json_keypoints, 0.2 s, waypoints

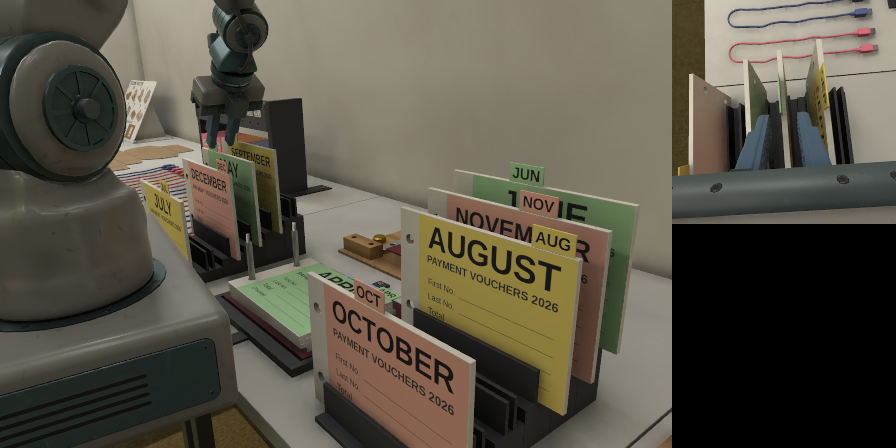R 332 435 222, -8 54 -84, 99 13 -1, 25. Base. Camera 73 -509 364, 43 85 -31, 88 -47 -5
{"arm": {"points": [340.7, 370.2, 322.6, 309.4, 431.8, 221.9, 353.6, 437.7, 221.7]}, "base": [0.0, 0.0, 0.000]}

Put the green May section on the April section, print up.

{"arm": {"points": [341.1, 370.3, 321.4, 309.6, 431.9, 220.9, 353.8, 437.9, 220.6]}, "base": [0.1, 0.0, 0.000]}
